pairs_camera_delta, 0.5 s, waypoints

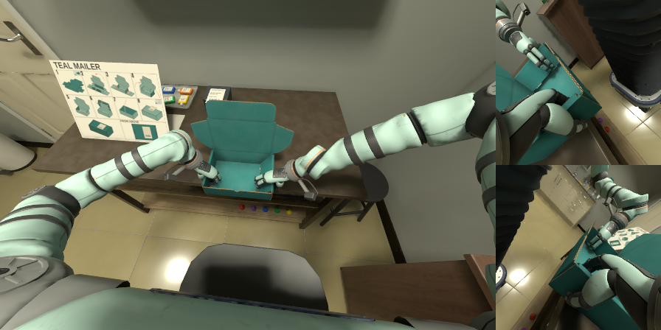R 74 81 582, -7 54 84, -98 -19 4, 39, tips 13 24 105, 18 74 105, 4 76 105. L -148 63 609, -24 51 82, -97 -17 -17, 4, tips 13 -37 103, 16 -53 102, 3 -55 103. Base. Head 6 50. Camera 559, -1 -54 -84

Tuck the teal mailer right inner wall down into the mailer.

R: position x=+0 y=-1 z=+2 rotation rx=-0.1 ry=+0.0 rz=+0.0 grip=-32 thumb thumb_x=+5 thumb_y=+35 thumb_z=-18 index index_x=-1 index_y=-25 index_z=-3 middle middle_x=+0 middle_y=-14 middle_z=-1 | L: position x=+0 y=+5 z=+9 rotation rx=-0.1 ry=-0.7 rz=+0.3 grip=-4 thumb thumb_x=+4 thumb_y=-32 thumb_z=-20 index index_x=+0 index_y=+13 index_z=-4 middle middle_x=+0 middle_y=+2 middle_z=-1 | base forward=+0 left=+0 turn_left=+0.0
